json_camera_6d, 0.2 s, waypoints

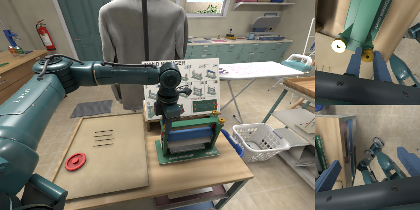R 391 121 201, 0 80 59, 42 54 -73, 110. L 33 82 485, 0 80 60, 31 57 -76, 22. Base. Head 21 36. Camera 564, 0 -80 -59
{"right": {"position": [0.391, 0.121, 0.201], "rotation": [0.908, -0.249, 0.337, 0.419, 0.539, -0.730], "gripper": 0.110}, "left": {"position": [0.033, 0.082, 0.485], "rotation": [0.951, -0.182, 0.249, 0.309, 0.573, -0.759], "gripper": 0.022}, "base": [0.000, 0.000, 0.000], "head": [0.373, 0.637]}

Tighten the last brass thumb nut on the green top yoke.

{"right": {"position": [0.391, 0.121, 0.201], "rotation": [0.908, -0.249, 0.337, 0.419, 0.539, -0.730], "gripper": 0.110}, "left": {"position": [0.034, 0.081, 0.485], "rotation": [0.951, -0.189, 0.244, 0.309, 0.571, -0.761], "gripper": 0.036}, "base": [0.000, 0.000, 0.000], "head": [0.373, 0.637]}
